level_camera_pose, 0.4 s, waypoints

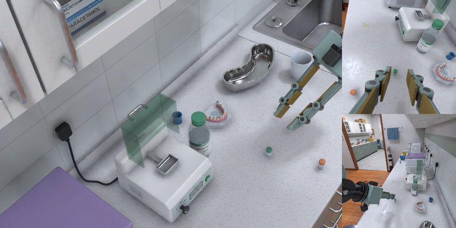R 254 882 796, -64 70 -31, -52 -10 85, 42. Camera 1870, -6 73 68, 100 8 0
R563720449436570469448490585042

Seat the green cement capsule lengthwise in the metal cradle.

R563731448435566462449499586042
